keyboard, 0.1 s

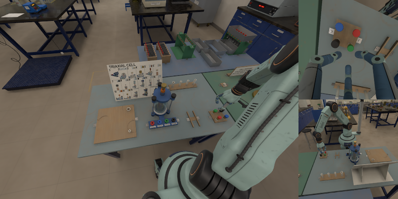R 513 609 373, -1 100 1, -100 -1 4, 40, tips 0 -28 147, 25 14 147, -24 14 146. Base. Camera 718, 0 82 57, 100 0 0

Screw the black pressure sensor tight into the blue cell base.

> d12 f8 s1 x1
